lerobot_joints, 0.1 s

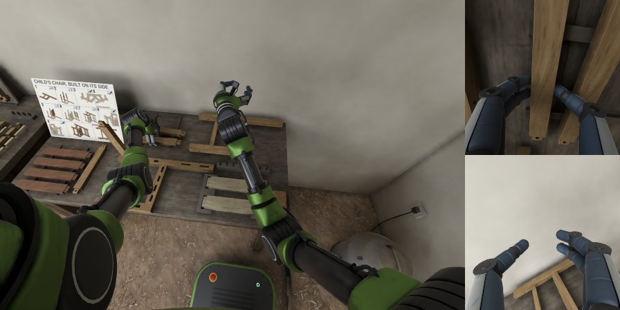R joints -34 24 95 -24 -29 128, 735 73 1169, 95 -26 -16, -29 -92 -26, 43, tips 0 -31 145, 12 30 147, -12 30 147. L joints 27 40 46 20 -50 148, 699 498 827, 0 1 -100, 100 4 0, 30, tips 0 24 145, 12 -24 147, -12 -24 147. Torso joints 635. Base. Head 8 55. Camera 106 12 1630, 56 8 -82, 14 -99 0
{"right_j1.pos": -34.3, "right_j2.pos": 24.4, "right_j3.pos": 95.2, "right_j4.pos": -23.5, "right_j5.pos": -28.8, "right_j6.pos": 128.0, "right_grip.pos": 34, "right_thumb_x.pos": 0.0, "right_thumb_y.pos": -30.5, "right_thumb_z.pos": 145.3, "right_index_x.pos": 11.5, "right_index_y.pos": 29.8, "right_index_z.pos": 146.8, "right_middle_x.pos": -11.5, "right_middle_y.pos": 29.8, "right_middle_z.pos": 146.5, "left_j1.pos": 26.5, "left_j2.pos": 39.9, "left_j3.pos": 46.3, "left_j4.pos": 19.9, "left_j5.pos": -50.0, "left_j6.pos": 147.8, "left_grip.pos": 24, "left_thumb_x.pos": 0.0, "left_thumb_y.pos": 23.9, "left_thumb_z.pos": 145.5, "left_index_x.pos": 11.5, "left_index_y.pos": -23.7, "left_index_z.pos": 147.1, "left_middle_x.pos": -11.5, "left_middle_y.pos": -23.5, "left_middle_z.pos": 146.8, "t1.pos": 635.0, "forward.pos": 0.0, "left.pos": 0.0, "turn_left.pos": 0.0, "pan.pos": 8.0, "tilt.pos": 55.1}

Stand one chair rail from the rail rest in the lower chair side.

{"right_j1.pos": -34.3, "right_j2.pos": 24.4, "right_j3.pos": 95.2, "right_j4.pos": -23.5, "right_j5.pos": -28.9, "right_j6.pos": 128.0, "right_grip.pos": 34, "right_thumb_x.pos": 0.0, "right_thumb_y.pos": -30.3, "right_thumb_z.pos": 145.2, "right_index_x.pos": 11.5, "right_index_y.pos": 29.7, "right_index_z.pos": 146.8, "right_middle_x.pos": -11.5, "right_middle_y.pos": 29.9, "right_middle_z.pos": 146.4, "left_j1.pos": 26.5, "left_j2.pos": 39.8, "left_j3.pos": 46.4, "left_j4.pos": 19.9, "left_j5.pos": -50.0, "left_j6.pos": 147.8, "left_grip.pos": 10, "left_thumb_x.pos": 0.0, "left_thumb_y.pos": -6.1, "left_thumb_z.pos": 130.5, "left_index_x.pos": 11.5, "left_index_y.pos": 1.3, "left_index_z.pos": 137.1, "left_middle_x.pos": -11.5, "left_middle_y.pos": 1.5, "left_middle_z.pos": 136.8, "t1.pos": 635.0, "forward.pos": 0.0, "left.pos": -0.1, "turn_left.pos": 0.0, "pan.pos": 7.9, "tilt.pos": 55.1}
